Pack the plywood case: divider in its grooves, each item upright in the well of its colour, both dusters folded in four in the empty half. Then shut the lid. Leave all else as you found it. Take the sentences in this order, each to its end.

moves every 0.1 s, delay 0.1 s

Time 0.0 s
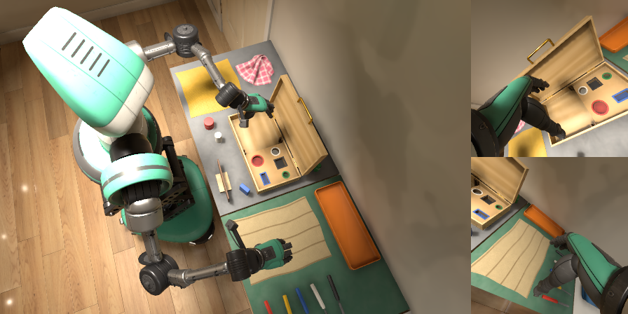C567 R527744272500600500594500533096t515488623i521606624m504606625r487607622l472604602e442752255 L522749391500600500406500466096t515512623i521394624m504394625r487393622l472396602e457718456

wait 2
Li501500500r500511501l500502501
Li502500500m501500500r500542494l502524507
Li502500500m502500500r502563467l506554496
Lr503550448l507560468
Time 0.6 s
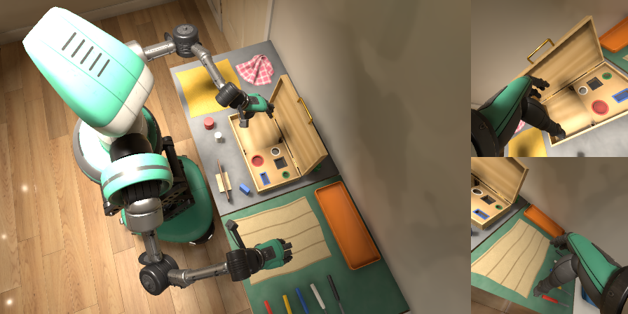C567 R527744272500600500594500533096t515488623i521606624m504606625r487607622l472604602e442752255 L522749391500600500406500466096t515512623i522395624m505394625r487424620l473412608e457718456

Ll505538455
Ll501511465
Ll500500486
Lr500499495l500499494
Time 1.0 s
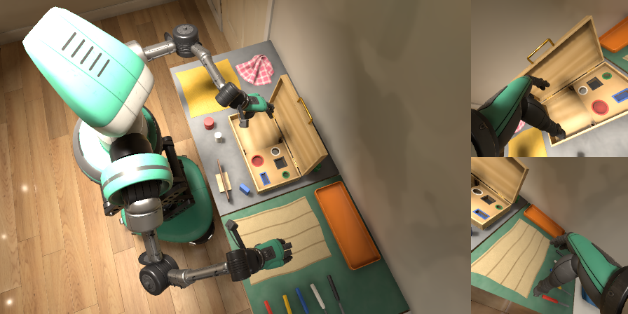C567 R527745272500600500594500533096t515488623i521606624m504606625r487607622l472604602e442752255 L521749391500600500406500466096t515512623i523394624m506394625r490461571l478462564e457718456

hold
Ri501500500r500489501l500498501
Ri502500500m501500500r500458494l502476507
Ri502500500m502500500r502437467l506446496
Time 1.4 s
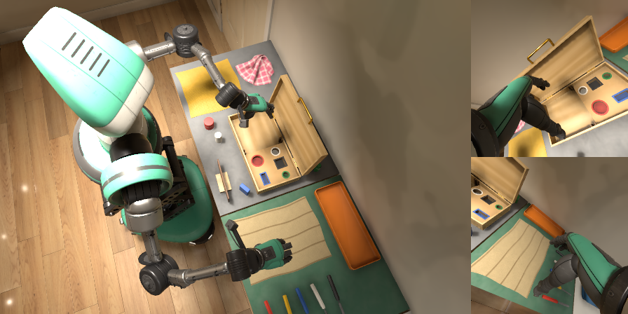C567 R527745272500600500594500533096t515488623i522605624m504606625r487599622l472602603e442752255 L521749391500600500406500466096t515512623i523394624m506394625r490460566l479461560e457718456

Rm502500500r503450448l507440468
Rl505463455
Rl501489465
Rl500500486
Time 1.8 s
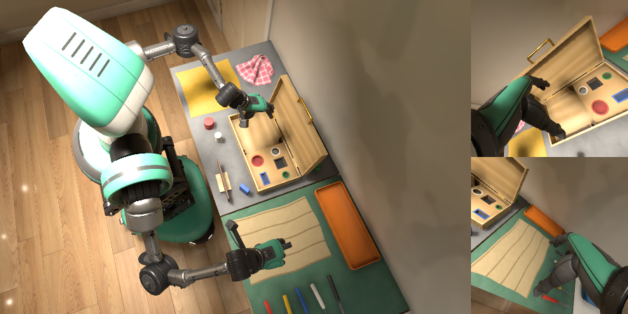C567 R527745272500600500594500533096t515488623i523606624m506606625r490539572l479538570e442752255 L521749391500600500406500466096t515512623i523394624m506394625r490460566l479461560e457718456

Rr500501495l500501494 Li501502501
L495504493t500494501i501509501m500506500
Rr500500498 L488511482500501500500t500489501i500514501m500512500
Rr500500499 L481518472500502500500t500488501i500512500m500512500
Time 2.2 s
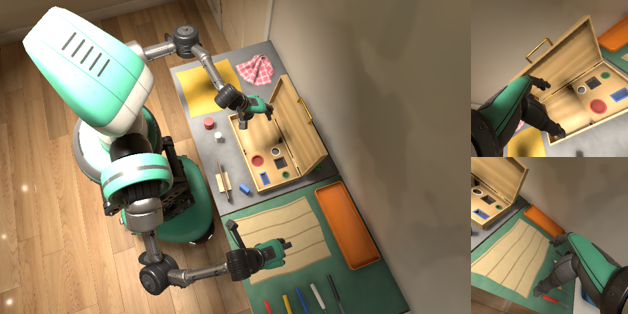C567 R527745272500600499594500533096t515488623i523606624m506606625r490540567l478539560e442752255 L520750389500600500406500466095t515509624i524401626m506397625r490460566l479461560e457718455

L476523465500502500500t500487500i500510500m500512500
L473526461500502500500t500488500i500511500m500512500
L472525460500502500500t500487500i500511500m500512500e508512476
L472525460500502500500t500487500i500511500m500512500e508511474
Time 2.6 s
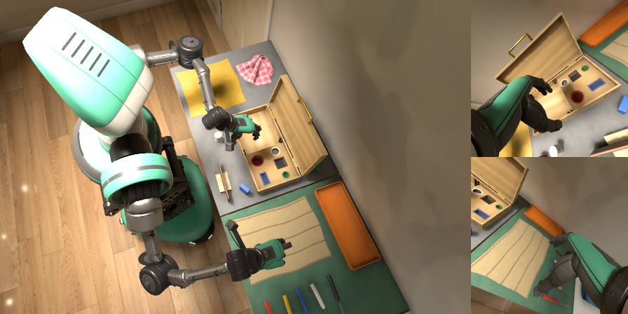C567 R527745272500600499594500533096t515488623i523606624m506606625r490540566l479539560e442752255 L509761373500600500405500469063t515492624i524417626m506414625r490460566l479461560e460724448

L473525460499502500500t500489500i500512500m500512500e507513471
L473526460499502500500t500490500i500512500m500512500
L473526461500502500500t500491500i500506500m500510500
L475523465500502500500t500496500i500504500m500505500
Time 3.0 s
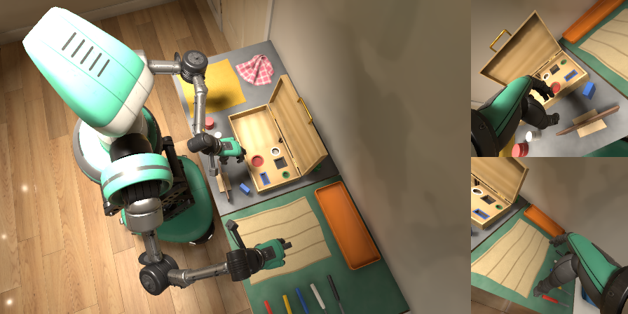C567 R527745272500600499594500533096t515488623i523606624m506606625r490540566l479539560e442752255 L498772356500600500404500472034t515479624i524431626m506429625r490460566l479461560e463730435

L479519471t500497500m500503500
L487512481500501500500i500503499
L495504492t500492499i499505499m500505499r500500498l500499498
Lt500498500i500501500m500501500r499500500l500499500
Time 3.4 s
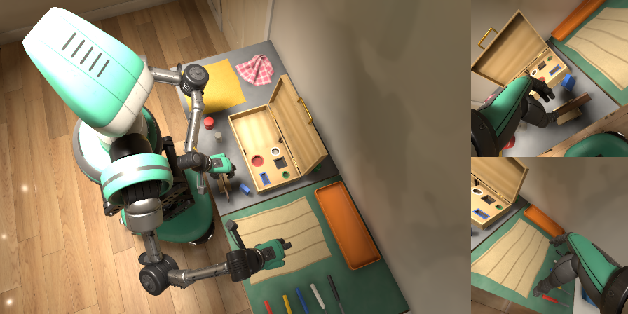C567 R527745272500600500594500533096t515488623i523606624m506606625r490540566l479539560e442752255 L490779345500600500404501473026t515474624i524435625m506434625r490460566l479461560e463735424

L500500501i500498500r500500501
Lt500501500i500499500m501499500r500500501
L499505502
L499514504500499500500t500499500e494513503
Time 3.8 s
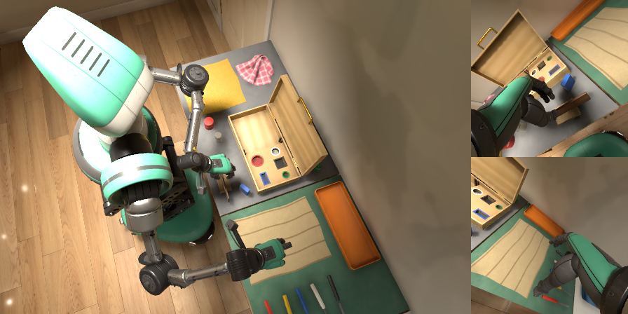C567 R527745272500600500594500533096t515488623i523606624m506606625r490540566l479539560e442752255 L490779345500600500404500473023t515472624i523435625m506435625r490460566l478461560e463735424

L499521504e490522502
L499523503i500499500e488524501
L500521502500499500500t500495500i500504500m500504500e487522500
L500518501i500504500e487520499
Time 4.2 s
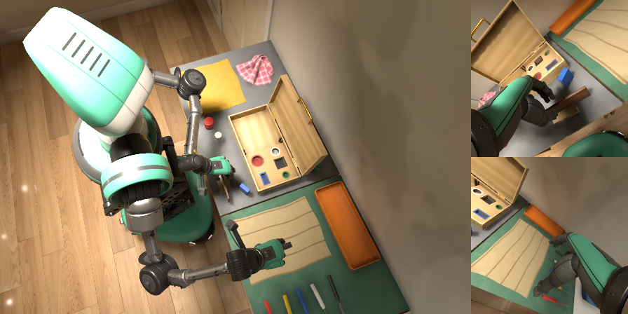C567 R527745272500600500594500533096t515488623i523606624m506606625r490540566l479539560e442752255 L490788347500600500404500472022t515471624i523435625m507435625r490460566l478460560e460743425

L499512500m500505500e491514499
L499505500t500496500i500504500m500505500e496507500
Lt500496500i500504500m500505500
Lt500496500i500504500m500505500
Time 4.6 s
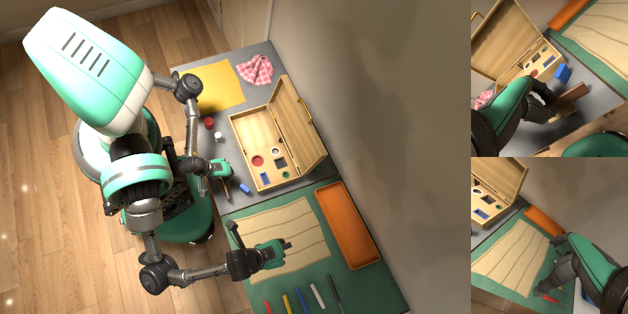C567 R527745272500600500594500533096t515488623i523606624m506606625r490540566l479539560e442752255 L490793347500600500404500472010t515465624i523440625m507441625r490460566l478460560e456749424

Lt500496500i500504500m500505500
Lt500496500i500504500m500505500
Lt500501500i500504500m499500500
Lt500498499i500501500m499502499
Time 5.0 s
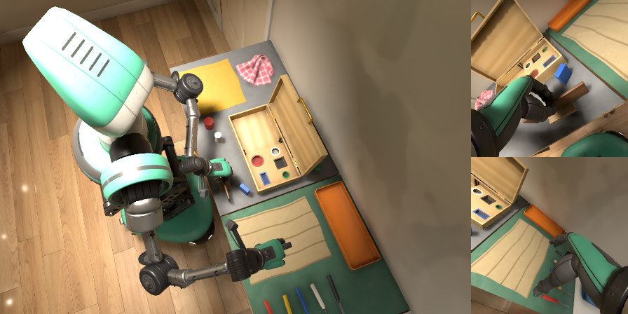C567 R527745272500600500594500533096t515488623i523606624m506606625r490540566l479539560e442752255 L490792347500600500404500472004t515463625i524445625m507445626r490460566l478460560e456749424

Lt501489497i499503499m499505498r500500498l501500499
Lt501481493i499505497m499508496r500500497l501500497
Lt502478491i498508496m499510495r500500497
Lt502480492i498509496r500500497l501500497
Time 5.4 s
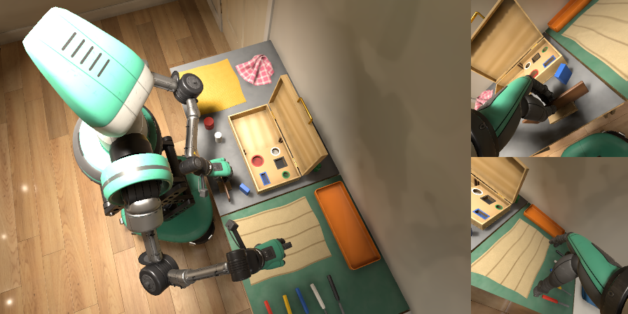C567 R527745272500600500594500533096t515488623i523606624m506606625r490540566l479539560e442752255 L490793347500600500404500472002t515461624i524445625m506446626r490460564l479460558e456749424

Lm500511494r500500497
Lr500500497l500500498
Lm500511495r500500497l500500498
hold
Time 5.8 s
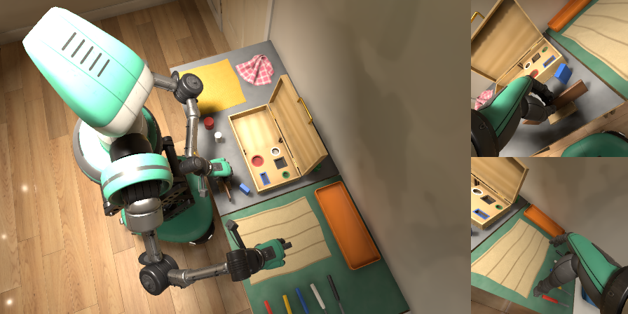C567 R527745272500600500594500533096t515488623i523606624m506606625r490540566l479539560e442752255 L490793347500600500404500472001t516461624i523445625m507446625r490460561l479460555e456749424

L500494500r500499497l500499498
L500486500
L500481500
L500481500r500499498l500499498
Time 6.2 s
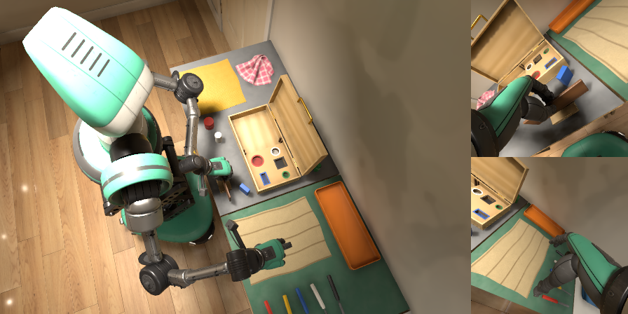C567 R527745272500600500594500533096t515488623i523606624m506606625r490540566l479539560e442752255 L490789347500600500404500472001t516461624i523445625m507446626r490459558l479459553e456748424

L500486500
hold
Lt501481492r499498499
hold
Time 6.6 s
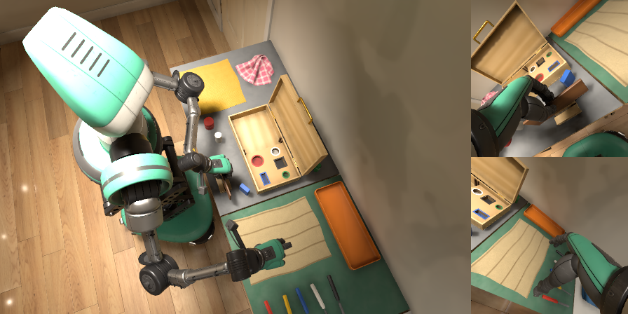C567 R527745272500600500594500533096t515488623i523606624m506606625r490540566l479539560e442752255 L490784347500600500404500472001t516461624i523445625m507446626r490458556l478458551e457747424

Ri500498501
Rt500506501i500491501m500494500 L503497503501505500500
Rt500511501i500486501m500488500 L509492508501512500500
Rt500512501i501488500m500488500 L513489512500516500500
Rt500513500i501490500m500488500 L514488514499518500500e502486529
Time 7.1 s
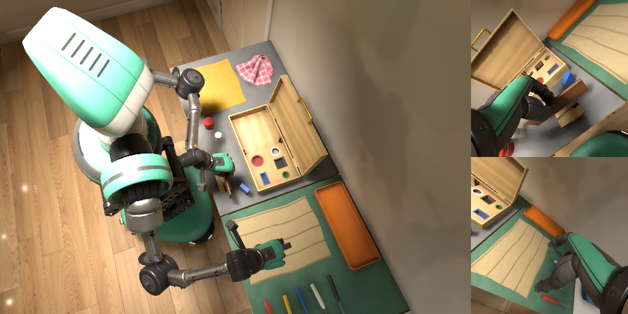C567 R527745272500600500594500533084t515496624i523593626m506597625r490540566l479539560e442752255 L492782349500600501401500483001t516461624i523445625m507446626r490457556l478458551e458745427

Rt500512500i500489500m500488500 L515489514500518500500e500485529
Rt500513500i500489500m500488500 L515489513500518499500e498487527
R498503507500498500500t500513500i500489500m500488500 L515489513500518499500e496488527
R495510518500496500500t500511500i500495500m500488500 L516491515500518500500e495489526
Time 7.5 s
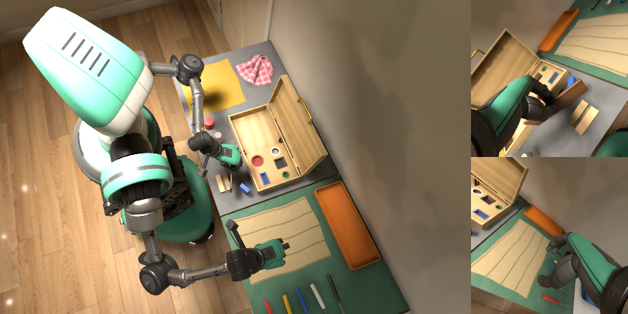C567 R527745272500600500594500534055t515512624i524580626m506582625r490540566l479539560e442752255 L499777355501600501401501511001t516461624i523445625m507446626r490457556l478458551e458739439

R493515529501494500500t500508500i500494500m500495500 L517491516499518500500e494489525
R492520537501493501500t500502500m500496500 L517493516499518500500
R491522541501491501500t500498500i500499500m500499500 L518493516500518499500
R490522541502491501500t500504499i500497499m500495499r500500499l500500499 L519493517500518499500t500481493m498511494
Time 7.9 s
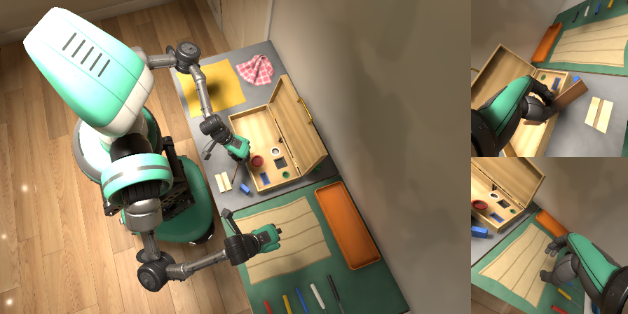C567 R524752286499600500590501543038t515520624i524573626m506574625r490540566l479539560e440755258 L506774361501600500407501538001t516461624i523445625m507446626r490457556l478458551e456734450

R490523541502491501500t500502500i500499500m500499500r500501500l501500500 L519494517500518500500
R491523541502491501500t500504500i500497500m500498500r500500499 L519495517500518500500
R491522541502491500500t500499500i500501500m500501500r500500501 L519496517500518500500
R490523541502491500500t500499500i500501500 L520496517500518499500
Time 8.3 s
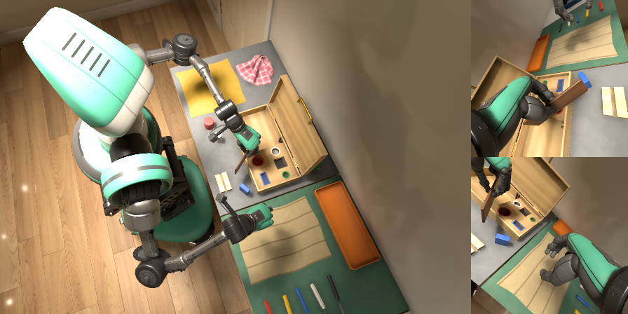C567 R519763304497600502584501555034t515522624i524571625m506571625r490540566l479539560e436759260 L515772369501600500421501561001t516461624i523445625m506446626r490457556l478458551e453730457

R490523541501491501500i500501500 L519497517500518499500
R491522541502491501500 L519498517500518499500
R492522542502491501500r500500499 L519499517500518500500
R492523541502491501500 L518500516500518500500
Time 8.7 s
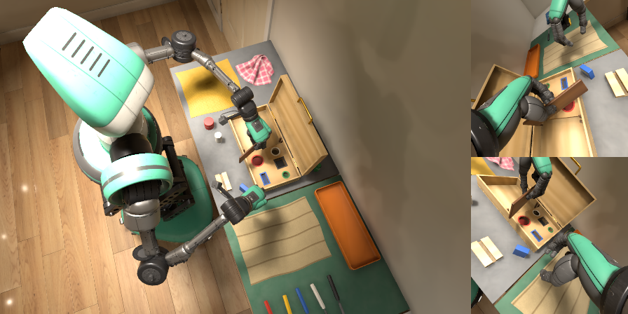C567 R515773322496600504575501566036t515521624i524572625m506572625r490540567l479539560e436761262 L523771376502600500441501580001t516461624i523445625m506446626r490457556l478458551e453728458

R494521537502492501500 L518503516500518499500e506498492
R495517530502493500500 L518509516500518499500
R497510519 L514514512500515499500
R498504508501498500500 L508519507500510499500
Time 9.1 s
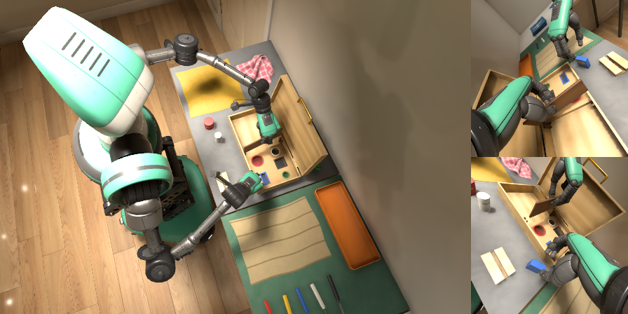C567 R512782337494600505567500574036t515521624i524572625m506572625r490540566l479539560e440762264 L531773383502600499464502593001t516461624i523445625m506446626r490457556l478458551e455728455

L503516503
L501507501
L500501501501500500500
hold
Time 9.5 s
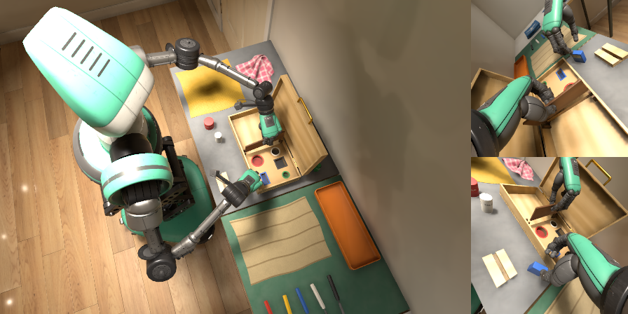C567 R512783338494600506566500575036t515521624i524572625m506572625r490540566l479539560e440762265 L533778384503600498470502595001t516461624i523445625m506446626r490457556l478458551e456731452

hold
L499502501499502500500
L497505504498505499500
R500500500 L497505504498505499500
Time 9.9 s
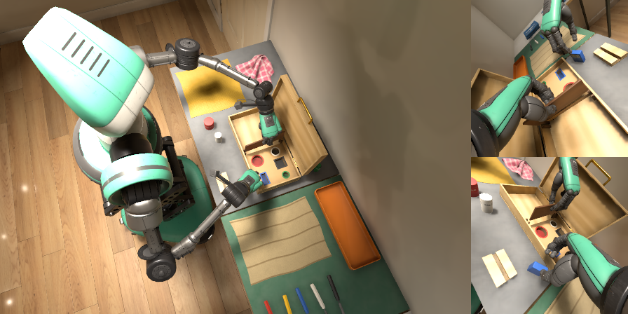C567 R512783338494600506566500575036t515521624i524572625m506572625r490540566l479539560e440762265 L532779385503600498472503596001t516461624i523445625m506446626r490457556l478458551e456731452

hold
hold
L499499500
hold
L500500500
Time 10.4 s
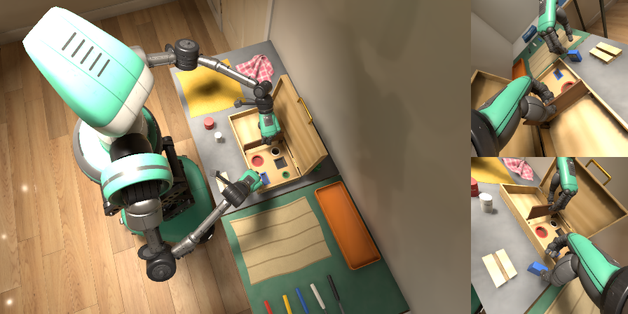C567 R512783338494600506566500575036t515521624i524572625m506572625r490540566l479539560e440762265 L532780385503600497475504597001t516461624i523445625m506446626r490457556l478458551e455732452

L500501500
L500502499500500501500
L500503499
L500504500
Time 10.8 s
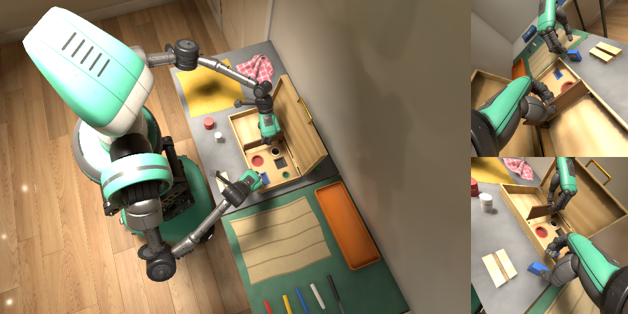C567 R512783338494600506566500575036t515521624i524572625m506572625r490540566l479539560e440762265 L532781385503600497475504597001t516461624i523445625m506446626r490457556l478458551e455733452

L500505501
L499504500
hold
L500500500
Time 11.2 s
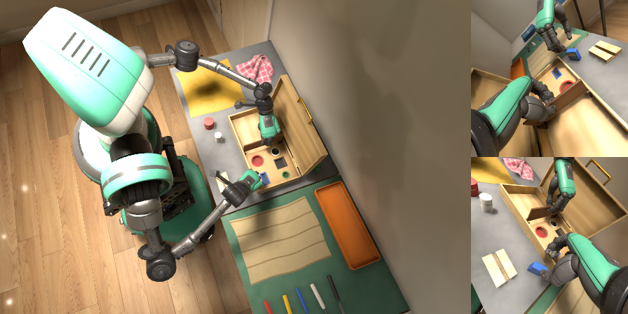C567 R512783338494600506566500575036t515521624i524572625m506572625r490540566l479539560e440762265 L532783385502600496475504597001t516461624i523445625m506446626r490457556l478458551e455733452

hold
hold
L500505500
L500511500
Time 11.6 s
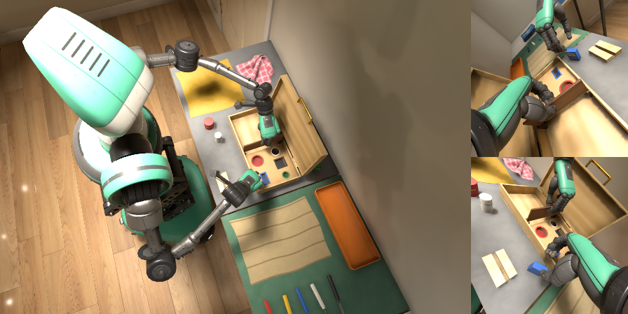C567 R512783338494600506566500575036t515521624i524572625m506572625r490540566l479539560e440762265 L532783385502600497475504597001t516461624i523445625m506446626r490457556l478458551e455733451

L499514500
L499513500
L500511500
L500509500t500482493i499508497m499512493
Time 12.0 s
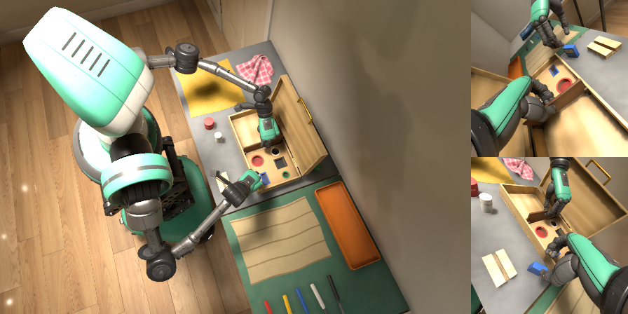C567 R512783338494600506566500575036t515521624i524572625m506572625r490540566l479539560e440762265 L532788385502600497475504597001t515461624i523445625m506446626r490457556l478458551e454736450

L500507500
L500505500
L499503500
hold
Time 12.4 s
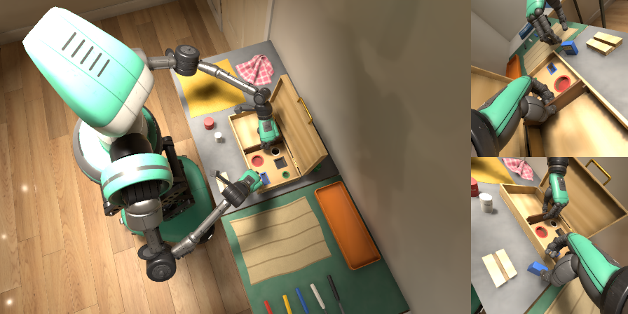C567 R512783338494600506566500575036t515521624i524572625m506572625r490540566l479539560e440762265 L532792385502600497475504597001t516461624i524445625m508447625r490457556l478458551e454737449

hold
Lt499486495i499506498m498509495
Lt500495499i500502500m499503499
Lt500501500i500499500m500499500
Lt500501500i500499500m501499500
Lt500502500i500498500m501498500
Lt500502500i500498500m500498500
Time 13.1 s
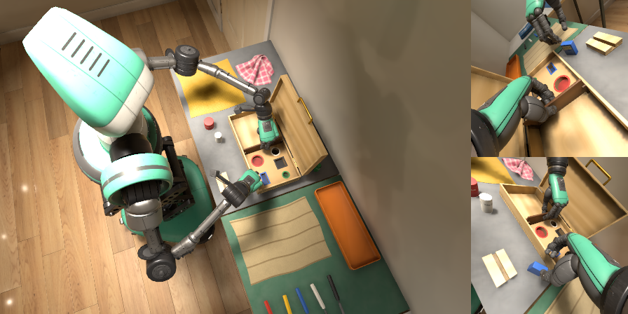C567 R512783338494600506566500575036t515521624i524572625m506572625r490540566l479539560e440762265 L532792385502600497475504597005t516463625i524443625m507445626r490457556l478458551e454737450

Lt500505499i500494499m500493499r500501501l500501501
Li500495500m499494500r500501502
Lt500503500i500497500r500502506l501502505
Lr500501504l501501504
